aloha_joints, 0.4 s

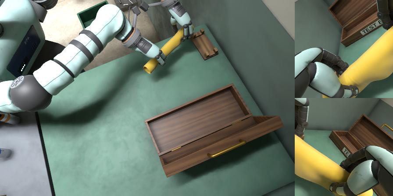R joints 135 22 -90 70 -139 96 -101, 665 106 92, 21 17 -96, 90 -41 12, 22, tips 13 19 105, 18 54 106, 4 53 106. L joints 91 63 -37 83 99 -85 39, 715 216 93, 9 -9 -99, -91 40 -12, 23, tips 13 -17 105, 21 -53 106, 7 -53 106. Torso joints 73. Base. Camera 796 -223 700, -19 28 -94, 94 32 -10
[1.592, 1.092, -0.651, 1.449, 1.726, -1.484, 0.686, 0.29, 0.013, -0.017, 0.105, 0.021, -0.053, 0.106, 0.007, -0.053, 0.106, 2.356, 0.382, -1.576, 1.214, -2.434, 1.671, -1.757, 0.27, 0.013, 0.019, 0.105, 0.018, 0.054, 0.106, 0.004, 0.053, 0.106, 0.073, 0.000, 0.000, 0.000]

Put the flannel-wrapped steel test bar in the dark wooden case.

[1.592, 1.092, -0.652, 1.448, 1.727, -1.485, 0.686, 0.10, 0.015, -0.041, 0.099, 0.019, -0.040, 0.102, 0.005, -0.043, 0.102, 2.355, 0.382, -1.575, 1.211, -2.432, 1.670, -1.760, 0.08, 0.014, 0.041, 0.099, 0.017, 0.041, 0.102, 0.004, 0.045, 0.103, 0.073, 0.025, 0.042, -0.137]
